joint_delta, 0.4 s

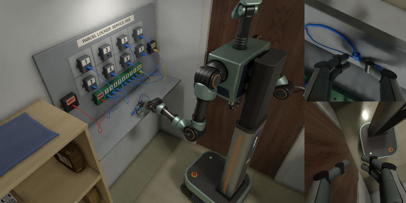R joints -50 5 136 2 -101 -77, 100 -258 780, -25 -4 -97, 14 99 -8, 27, tips 0 -23 145, 12 22 147, -12 21 146. L joints -6 11 103 7 -44 -57, 573 294 841, 80 1 -59, -29 88 -38, 23, tips 0 19 144, 12 -23 147, -12 -20 146. Torso joints 735. Base. Camera -396 1009 1849, 59 -52 -62, -69 -72 -5

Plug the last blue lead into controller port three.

R500502500502500502499t500500500i500500500m500500500 L514445538395399545509t500507502i500501500m500498500 B500500500
